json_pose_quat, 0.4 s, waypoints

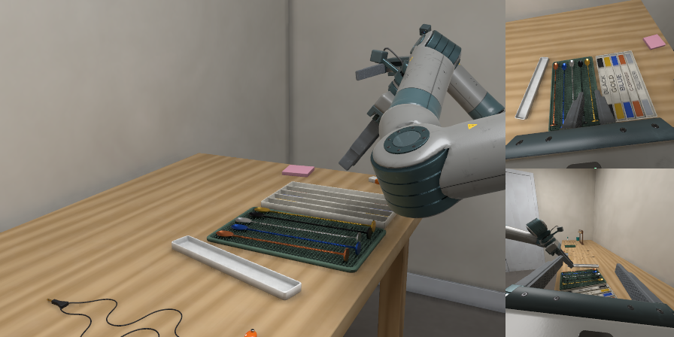R 602 -403 296, 43 90 -7, 89 -43 -11, 128. L 627 -96 156, 58 -10 -81, -16 -99 0, 26. Camera 452 936 445, 34 -90 -28, -94 -34 -3
{"right": {"position": [0.602, -0.403, 0.296], "rotation": [0.395, -0.639, -0.357, -0.556], "gripper": 0.128}, "left": {"position": [0.627, -0.096, 0.156], "rotation": [0.025, 0.948, -0.078, 0.308], "gripper": 0.026}}

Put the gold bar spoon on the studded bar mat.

{"done": true}
